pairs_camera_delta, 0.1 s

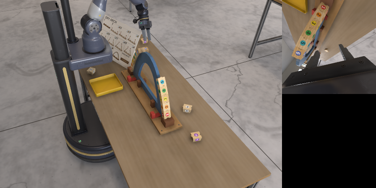R 43 -380 1740, 17 97 18, 41 -24 88, 66. Base. Camera 1170, 1 -74 -67

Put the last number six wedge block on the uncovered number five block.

position x=+16 y=-17 z=+53 rotation rx=-2.0 ry=-19.0 rz=-2.1 | base forward=+0 left=+0 turn_left=+0.0
